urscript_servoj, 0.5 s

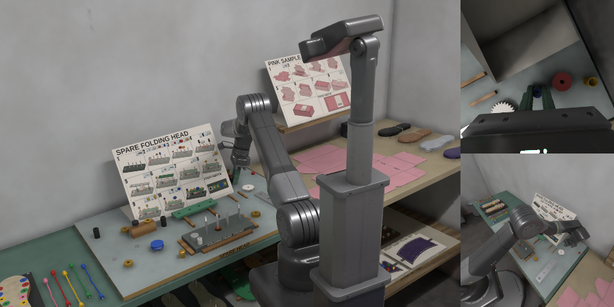R joints 6 66 45 16 68 -90, 747 -73 832, 5 25 -97, 98 -20 0, 16. Torso joints 440. Base. Camera -876 551 1699, 86 -33 -39, -38 -92 -7
servoj([0.0978, 1.1498, 0.7887, 0.2792, 1.1872, -1.5674])
rq_move(218)
set_torso([0.440])
set_base([0.000, 0.000, 0.0000])

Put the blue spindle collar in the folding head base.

servoj([0.0876, 1.0298, 0.9384, 0.2828, 1.1565, -1.5665])
rq_move(232)
